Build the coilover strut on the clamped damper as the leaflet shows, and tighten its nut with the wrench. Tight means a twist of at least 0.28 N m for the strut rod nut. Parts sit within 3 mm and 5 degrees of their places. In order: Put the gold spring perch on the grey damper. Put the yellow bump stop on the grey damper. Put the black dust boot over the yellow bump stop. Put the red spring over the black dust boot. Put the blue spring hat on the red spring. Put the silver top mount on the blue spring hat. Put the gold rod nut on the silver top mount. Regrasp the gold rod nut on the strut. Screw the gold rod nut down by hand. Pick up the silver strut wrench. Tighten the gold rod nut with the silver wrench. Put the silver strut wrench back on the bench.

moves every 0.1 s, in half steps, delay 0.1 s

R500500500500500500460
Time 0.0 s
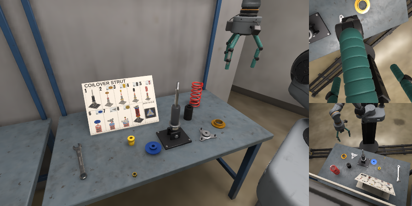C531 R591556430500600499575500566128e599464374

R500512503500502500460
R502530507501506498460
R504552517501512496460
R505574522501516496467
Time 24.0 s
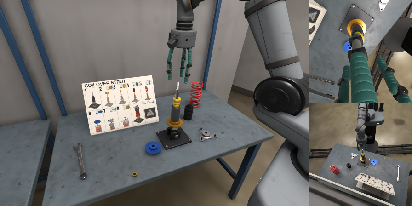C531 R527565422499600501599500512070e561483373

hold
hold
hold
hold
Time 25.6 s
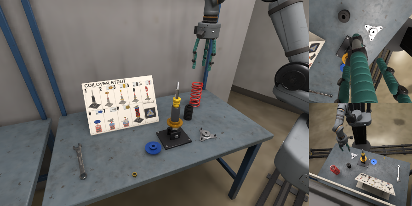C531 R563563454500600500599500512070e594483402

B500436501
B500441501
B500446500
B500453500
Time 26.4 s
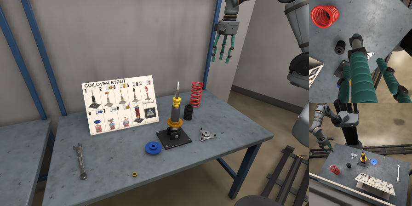C531 R595563483500600500599500512070e628483433

hold
hold
hold
hold
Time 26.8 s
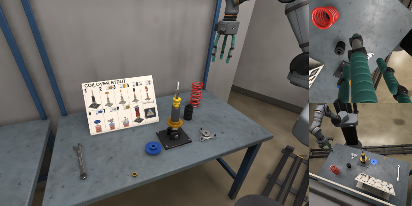C531 R594563483500600500599500512070e629483434

R490516497
R474536491
R455558485
R443574483
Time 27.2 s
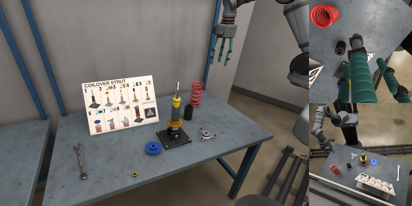C531 R591568482500600500599500512070e627484434

R437584481
R434586479
R434586479
R434586479
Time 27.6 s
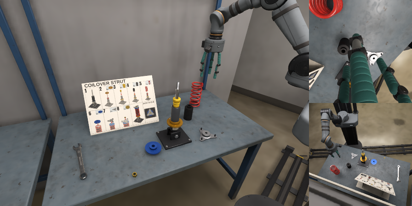C531 R578587477501600500599499512070e617489436

R436588480
R435586481
R436582483500502503500
R442576482
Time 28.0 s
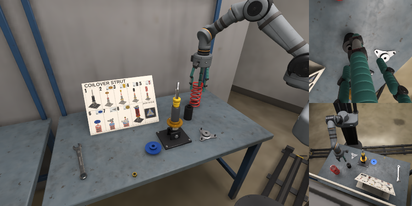C531 R564606472501600500599499512070e603499438

R456558487
R471538491
R486518498
R494504500
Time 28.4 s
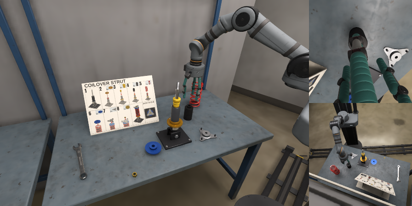C531 R556617469500600499599500511070e594508439

hold
hold
R500518500
R500536500
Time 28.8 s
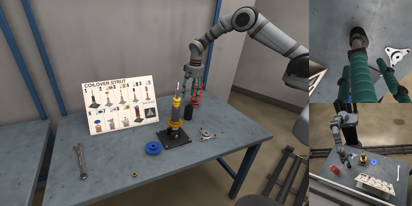C531 R555617469500600500599500511070e594508439

R500546500
R500550500
R500552500
R500552500
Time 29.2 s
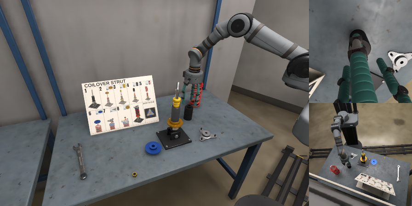C531 R556628469500600500599500511070e591514441

R500554500
R500552500
R500544500
R500534500
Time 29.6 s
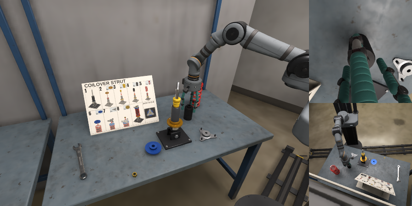C531 R556639469500600500599500512070e589522443

R500518500
hold
hold
hold
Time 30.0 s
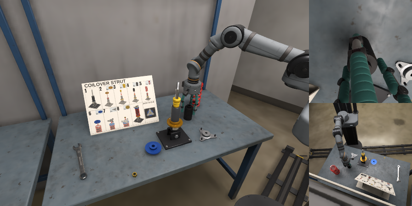C531 R556643469500600500599500511070e588525443

hold
R500500500500500500480
hold
hold
hold
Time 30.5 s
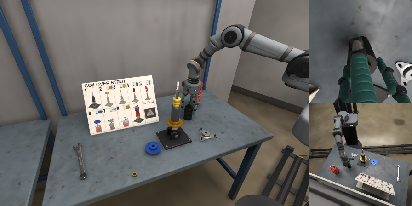C531 R556643469500600500599500511063e588525443

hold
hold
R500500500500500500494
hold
